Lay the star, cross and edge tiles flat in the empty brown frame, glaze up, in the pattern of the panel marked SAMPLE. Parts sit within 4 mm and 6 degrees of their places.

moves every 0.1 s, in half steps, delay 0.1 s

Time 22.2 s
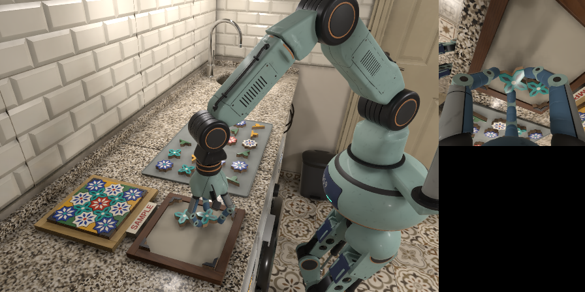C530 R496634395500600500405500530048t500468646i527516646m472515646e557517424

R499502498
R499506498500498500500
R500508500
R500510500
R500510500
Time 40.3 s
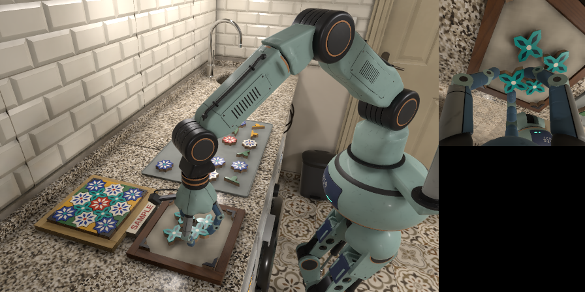C530 R489633380500600500530500595048t500468646i527515646m472515646e554525416

hold
hold
hold
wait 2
R500500500i491493497m510495497
R500502500500498500500
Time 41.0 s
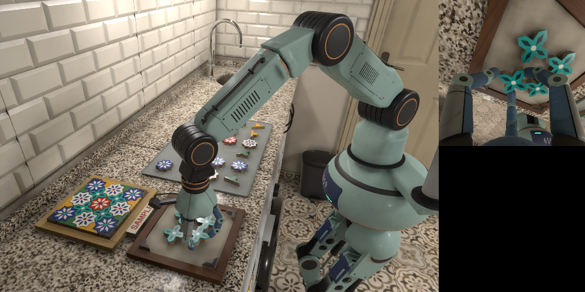C530 R489635379501600499530500595048t500468646i527515646m472515646e553526416

R500506500
R500508500
R500510500
R500510500
R500510500
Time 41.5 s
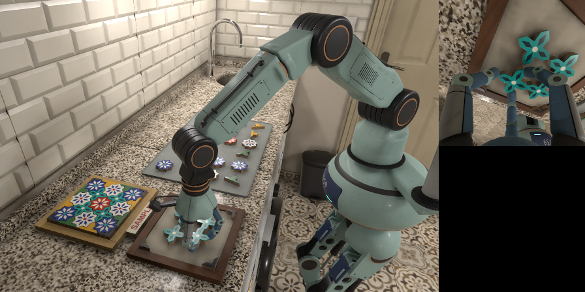C530 R489636379501600499529500596048t500468646i528515646m473516646e553527415

R500510500
R500510500
R500510500
R500506500
hold
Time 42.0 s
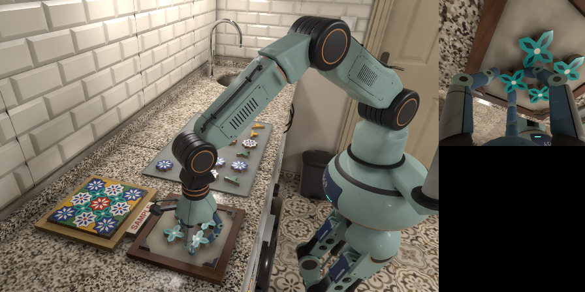C530 R489639379501600500529500596048t500468646i528515646m473516646e552528415

R500500500
Rm509493497
hold
Rt500504499i495497499m505497499
Rt500501500i500500501m500501500
Rt500498500i502501500m498501500
Rt500497500m498501500
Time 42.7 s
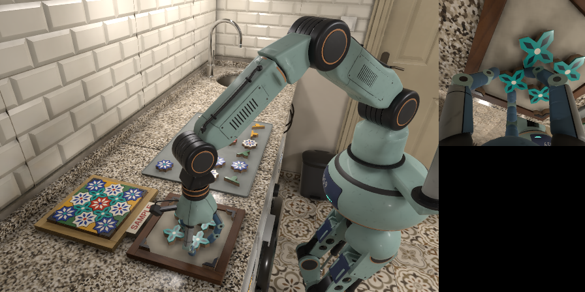C530 R489639379501600499529500596049t500467646i528516647m472516647e552528415

Rt500498500
hold
Ri502501500m499501500
hold
Ri501501500
Rm499500500
Ri500501500
R500490500
R500470500
